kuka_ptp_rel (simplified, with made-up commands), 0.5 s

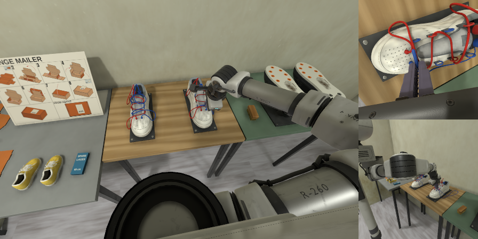R joints 91 105 -98 122 -94 56 -52, 676 -212 111, 38 0 -93, 92 -7 37, 4. Torso joints 616. Base. Head -9 54. Camera 243 -12 618, 59 -10 -80, -16 -99 0

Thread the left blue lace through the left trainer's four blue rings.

PTP_REL {A1 -4.67, A2 1.93, A3 -2.64, A4 0.21, A5 -6.66, A6 1.92, A7 8.73}
GRIP(0.0)
